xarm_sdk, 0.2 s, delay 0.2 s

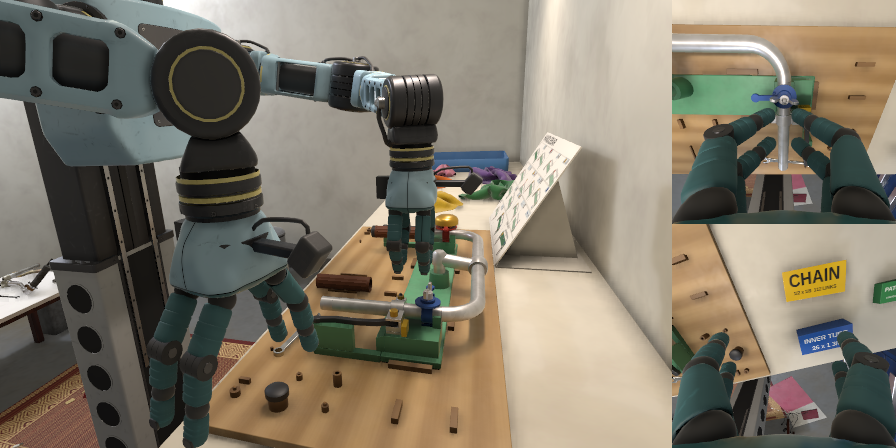R 391 -375 163, -1 0 -100, -27 -96 0, 112, tips 19 -65 131, 19 64 132, -19 64 131, -19 -64 131. L 489 -65 148, 0 0 -100, -1 -100 0, 16, tips 18 15 131, 19 -17 131, -19 -17 131, -19 16 131. Base. Camera 564 -635 364, -30 92 -26, 95 30 -6
right.set_servo_cartesian([391.2, -375.4, 162.6, 179.9, 0.3, -15.8])
right.set_gripper_position(850)
right.move_thumb(18.6, -65.4, 131.5)
right.move_index(18.6, 64.0, 131.5)
right.move_middle(-18.6, 64.3, 131.4)
right.move_ring(-18.6, -64.5, 131.3)
left.set_servo_cartesian([489.2, -65.3, 147.9, 179.8, 0.1, -0.6])
left.set_gripper_position(120)
left.move_thumb(18.4, 15.3, 130.7)
left.move_index(18.6, -16.7, 130.6)
left.move_middle(-18.6, -16.6, 131.2)
left.move_ring(-18.6, 16.3, 130.8)
base.move(0.0, 0.0, 0.0)

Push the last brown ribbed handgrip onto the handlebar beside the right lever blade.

right.set_servo_cartesian([389.2, -364.5, 161.7, 179.9, 0.3, -15.8])
right.set_gripper_position(698)
right.move_thumb(18.7, -53.8, 131.4)
right.move_index(18.6, 53.7, 131.2)
right.move_middle(-18.6, 53.2, 131.2)
right.move_ring(-18.6, -53.4, 131.1)
left.set_servo_cartesian([490.1, -52.3, 148.3, 179.9, -1.0, 2.9])
left.set_gripper_position(300)
left.move_thumb(18.4, 28.3, 130.6)
left.move_index(18.6, -27.7, 130.6)
left.move_middle(-18.6, -27.6, 131.2)
left.move_ring(-18.6, 28.3, 130.8)
